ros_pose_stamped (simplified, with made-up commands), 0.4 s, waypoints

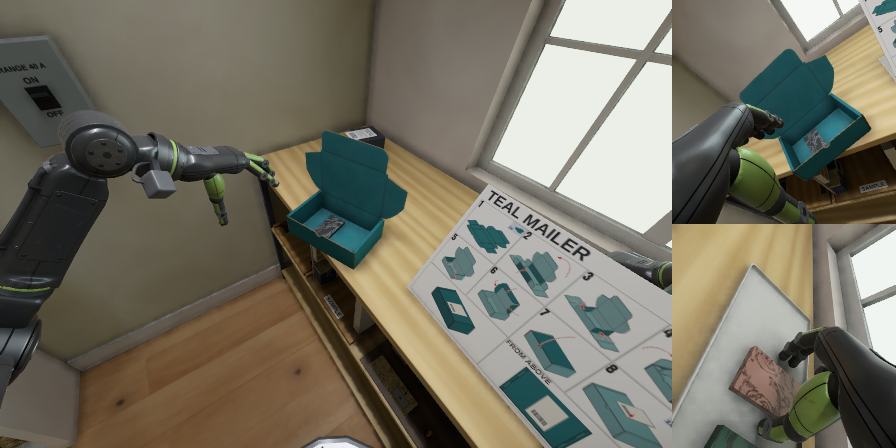R 437 -660 881, 10 -21 -97, 97 26 4, 70, tips 15 4 125, 24 90 125, 6 89 126, -10 40 66, -22 39 59. L 502 143 1126, 17 -20 -97, -64 72 -26, 96, tips 15 12 123, 21 -106 124, 4 -106 125, -12 -107 122, -27 -101 104. Base. Camera 105 -6 1440, 72 -3 -70, -4 -100 0
right_pose: {position: {x: 0.4371, y: -0.6597, z: 0.8809}, orientation: {x: 0.608, y: 0.785, z: -0.053, w: 0.103}}
right_gripper: {position: 0.0704}
right_thumb: {thumb_x: 0.0151, thumb_y: 0.0041, thumb_z: 0.1247}
right_index: {index_x: 0.0237, index_y: 0.0896, index_z: 0.1255}
right_middle: {middle_x: 0.0063, middle_y: 0.0893, middle_z: 0.1257}
right_ring: {ring_x: -0.0099, ring_y: 0.0401, ring_z: 0.0657}
right_little: {little_x: -0.0216, little_y: 0.0392, little_z: 0.0593}
left_pose: {position: {x: 0.5016, y: 0.1431, z: 1.1258}, orientation: {x: -0.352, y: 0.927, z: -0.123, w: 0.045}}
left_gripper: {position: 0.0960}
left_thumb: {thumb_x: 0.0149, thumb_y: 0.0122, thumb_z: 0.1230}
left_index: {index_x: 0.0211, index_y: -0.1057, index_z: 0.1242}
left_middle: {middle_x: 0.0038, middle_y: -0.1060, middle_z: 0.1251}
left_ring: {ring_x: -0.0125, ring_y: -0.1066, ring_z: 0.1216}
left_little: {little_x: -0.0273, little_y: -0.1012, little_z: 0.1039}
base: {forward: 0.0000, left: 0.0000, turn_left: 0.000}

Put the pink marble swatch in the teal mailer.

right_pose: {position: {x: 0.4367, y: -0.6582, z: 0.8745}, orientation: {x: 0.608, y: 0.785, z: -0.053, w: 0.104}}
right_gripper: {position: 0.0482}
right_thumb: {thumb_x: 0.0145, thumb_y: 0.0147, thumb_z: 0.1245}
right_index: {index_x: 0.0237, index_y: 0.0777, index_z: 0.1255}
right_middle: {middle_x: 0.0063, middle_y: 0.0773, middle_z: 0.1257}
right_ring: {ring_x: -0.0099, ring_y: 0.0401, ring_z: 0.0658}
right_little: {little_x: -0.0211, little_y: 0.0391, little_z: 0.0584}
left_pose: {position: {x: 0.5008, y: 0.1453, z: 1.1259}, orientation: {x: -0.352, y: 0.927, z: -0.124, w: 0.045}}
left_gripper: {position: 0.0953}
left_thumb: {thumb_x: 0.0150, thumb_y: 0.0122, thumb_z: 0.1230}
left_index: {index_x: 0.0211, index_y: -0.1060, index_z: 0.1236}
left_middle: {middle_x: 0.0038, middle_y: -0.1063, middle_z: 0.1248}
left_ring: {ring_x: -0.0124, ring_y: -0.1068, ring_z: 0.1216}
left_little: {little_x: -0.0280, little_y: -0.1045, little_z: 0.1018}
base: {forward: 0.0001, left: 0.0000, turn_left: 0.000}
